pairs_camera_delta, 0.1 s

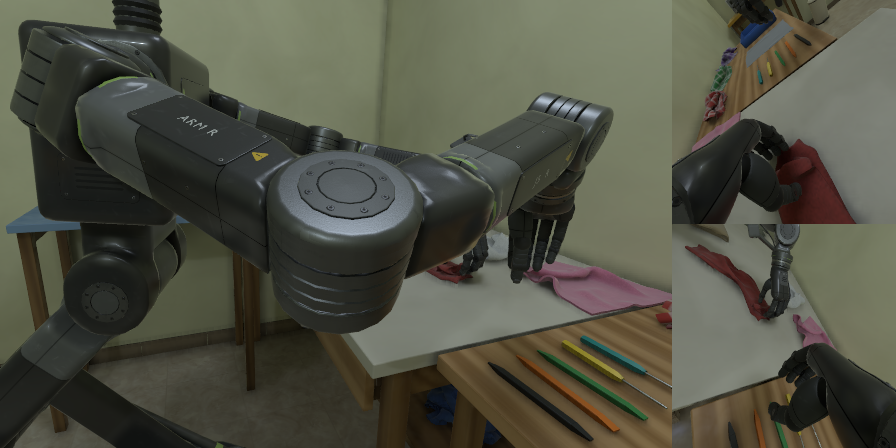R 265 63 556, -4 96 26, 42 -22 88, 37, tips 15 21 124, 21 73 125, 4 73 125, -12 73 122, -28 75 109. L 273 92 874, -5 96 29, -45 -28 85, 49, tips 15 -15 124, 21 -78 125, 4 -78 125, -12 -79 122, -28 -80 109. Base. Camera 1139, 4 -96 -26

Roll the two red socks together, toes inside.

R: position x=+0 y=+0 z=+0 grip=+1 thumb thumb_x=+0 thumb_y=+0 thumb_z=+0 index index_x=+0 index_y=+0 index_z=+0 middle middle_x=+0 middle_y=-1 middle_z=+0 ring ring_x=+0 ring_y=-1 ring_z=+0 little little_x=+0 little_y=+0 little_z=+0 | L: position x=+2 y=-1 z=-4 rotation rx=+0.4 ry=+0.3 rz=+0.2 grip=+1 thumb thumb_x=+0 thumb_y=-1 thumb_z=+0 index index_x=+0 index_y=-1 index_z=+0 middle middle_x=+0 middle_y=+0 middle_z=+0 ring ring_x=+0 ring_y=-1 ring_z=+0 little little_x=+1 little_y=-2 little_z=+0 | base forward=+0 left=+0 turn_left=+0.0
